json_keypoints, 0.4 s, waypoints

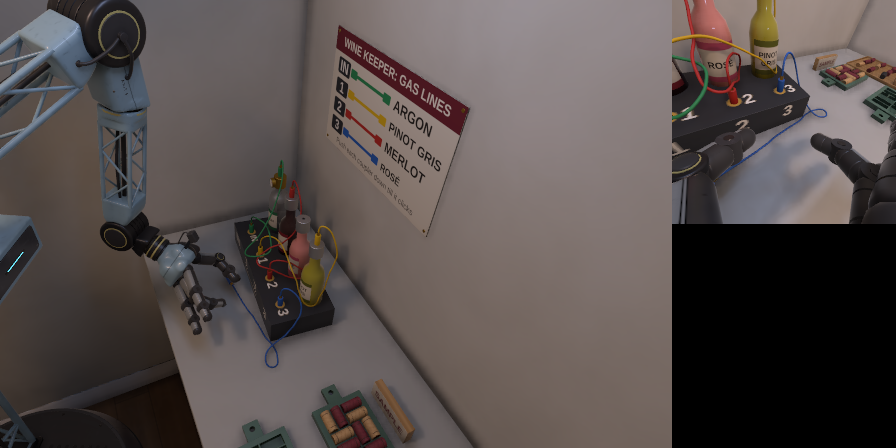R 520 299 97, 86 -21 -46, -19 -98 9, 68, tips 0 -48 173, 30 124 157, 0 44 173, -30 123 159. Base. Camera 677 -432 942, 10 76 -64, 99 -3 12
{"arm": {"points": [417.2, 324.4, 152.4, 528.9, 342.0, 92.7, 511.8, 255.7, 100.5], "thumb": [0.0, -47.9, 173.5], "index": [30.3, 124.5, 157.0], "middle": [0.0, 43.8, 173.4], "ring": [-30.3, 122.9, 158.6]}, "base": [0.0, 0.0, 0.000]}

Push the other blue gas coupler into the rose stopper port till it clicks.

{"arm": {"points": [444.1, 382.6, 186.8, 515.6, 393.2, 81.7, 490.9, 310.9, 92.1], "thumb": [0.0, -46.6, 171.6], "index": [30.3, 124.1, 156.8], "middle": [0.0, 43.7, 173.5], "ring": [-30.3, 125.6, 156.1]}, "base": [-0.2, 0.0, 0.000]}
